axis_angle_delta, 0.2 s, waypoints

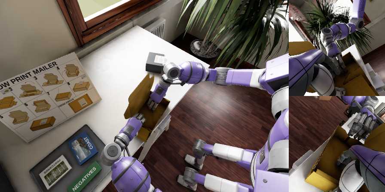R 482 -107 758, 5 -5 -100, 15 99 -4, 66, tips 15 6 124, 21 89 124, 4 87 125, -12 82 122. L 496 67 799, -2 -53 -85, 2 85 -53, 35, tips 15 -22 124, 21 -72 125, 4 -72 125, -13 -72 122. Base. Camera 380 273 1464, 23 -47 -85, -88 -48 3

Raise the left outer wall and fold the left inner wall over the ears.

right position: -0.1 -0.2 -0.8; rotation: -0.98 0.20 -0.02 1.7; gripper: 5.1; thumb: 0.0 0.5 0.0; index: 0.0 -0.7 0.0; middle: 0.0 0.0 0.0; ring: 0.0 0.0 0.0
left position: 0.1 0.5 1.0; rotation: 1.00 0.09 0.00 2.1; gripper: 3.2; thumb: 0.1 -0.3 0.0; index: 0.0 0.0 0.0; middle: 0.0 0.0 0.1; ring: 0.0 0.0 0.0
base: 0.0 0.0 0.0
